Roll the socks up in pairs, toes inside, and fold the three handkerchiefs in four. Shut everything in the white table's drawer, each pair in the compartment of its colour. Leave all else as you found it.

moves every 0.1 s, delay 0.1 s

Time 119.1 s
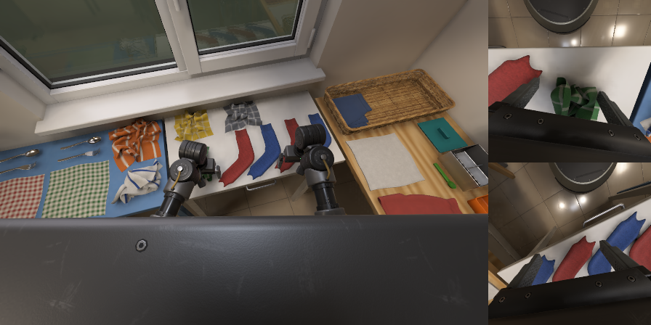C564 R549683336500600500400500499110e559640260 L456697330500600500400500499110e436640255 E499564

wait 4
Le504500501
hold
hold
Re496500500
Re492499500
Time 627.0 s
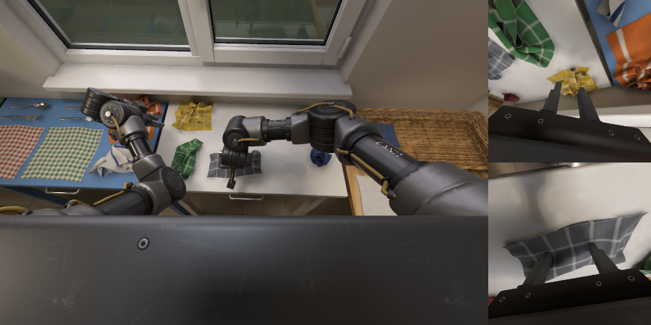C564 R490683338498595531400500493069e549595322 L417654369539585536431500573031e443626293 E500564

R500504500
R501504500
hold
R501504500500500500495
hold
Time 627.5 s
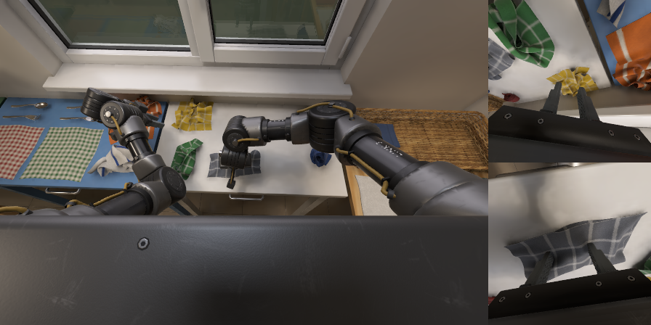C564 R490683338498595531400500493062e549595322 L417654369539585536431500573031e443626293 E500564

R501504500500500500495
hold
hold
hold
R501504500499500500495
hold
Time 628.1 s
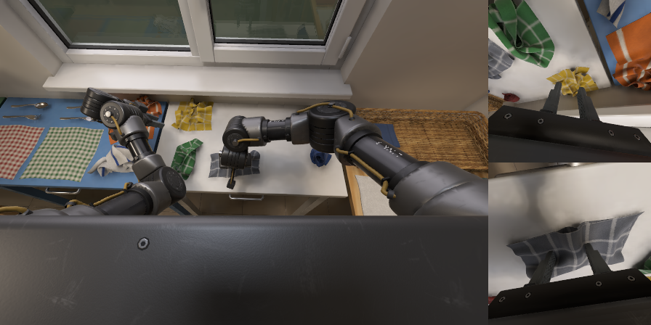C564 R490683338498595531400500493053e549595322 L417654369539585536431500573031e443626293 E500564

R501504500500500500495
hold
hold
hold
R501504500499500500495
hold
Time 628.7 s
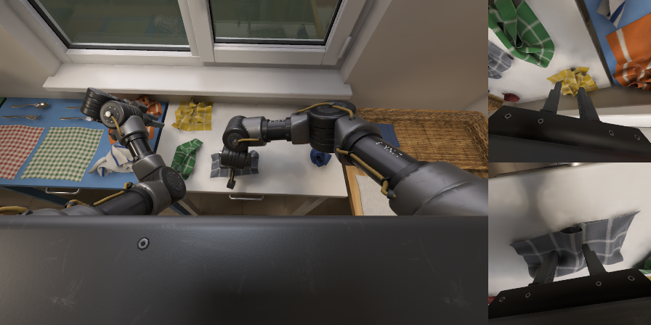C564 R490683338498595531400500493048e549595322 L417654369539585536431500573031e443626293 E500564

R500504500500500500495
hold
hold
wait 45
R501504500499500500495
hold
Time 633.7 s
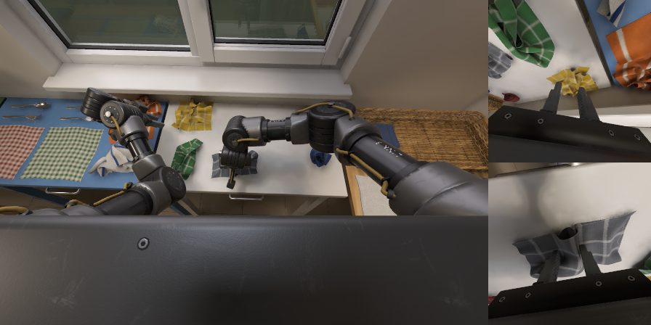C564 R490683338498595531400500493039e549595322 L417654369539585536431500573031e443626293 E500564

R501504500500500500495
R501504500500500500495
hold
hold
R500504500500500500495
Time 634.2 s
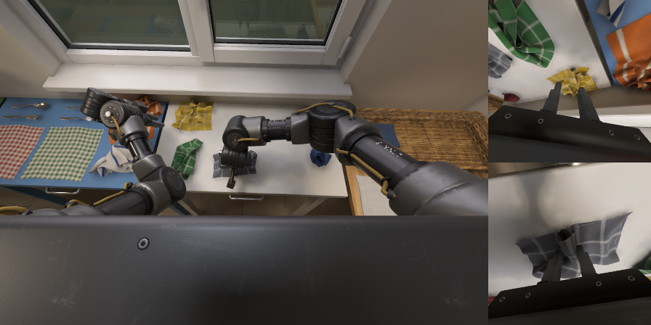C564 R490683338498595531400500493029e549595322 L417654369539585536431500573031e443626293 E500564

hold
R501504499500500500495
hold
hold
R501505500
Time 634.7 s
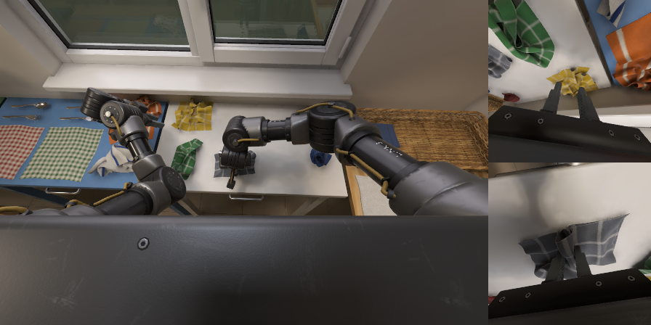C564 R490683338498595531400500493020e549595322 L417654369539585536431500573031e443626293 E500564

R501504500499500500495
hold
R500504500499500500495
hold
hold
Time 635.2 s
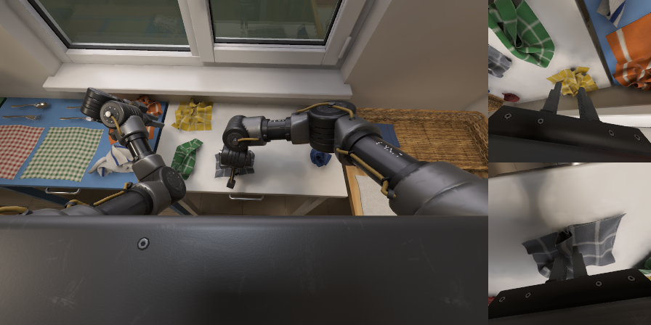C564 R490683338498595530400500493012e549595322 L417654369539585536431500573031e443626293 E500564

hold
R500505500500500500497
hold
R501504499500500501497
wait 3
R501498499500500501497
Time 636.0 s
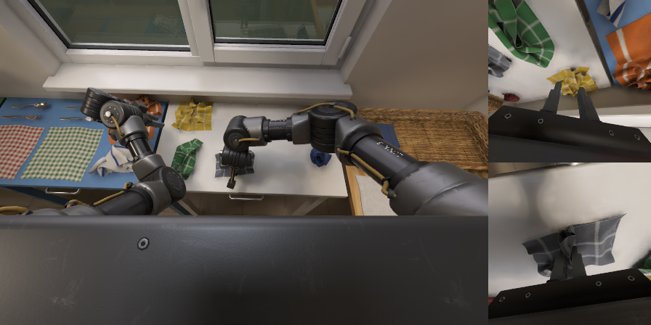C564 R490683338497595531400499493009e550595322 L417654369539585536431500573031e443626293 E500564

R501490498499499504505
R502481498500499506505
R504475498500500508500
R505474497500500509505
R505474497500500509500e528490506
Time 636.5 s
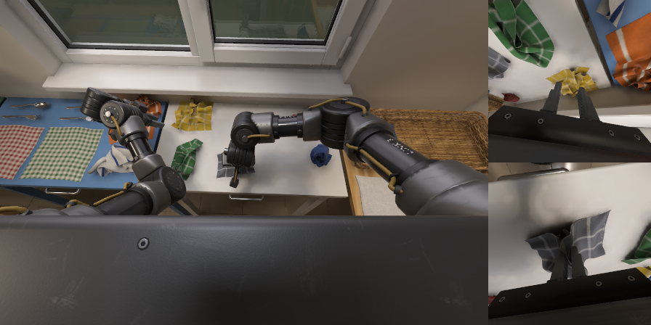C564 R491676337490595531401491492008e557593323 L417654369539585536431500573031e443626293 E500564

R508476497500500508500e527490505
R511478497500500506500e526491504
R516481495500500504500e523494501
R518484494e522504496
R516489494e518512492
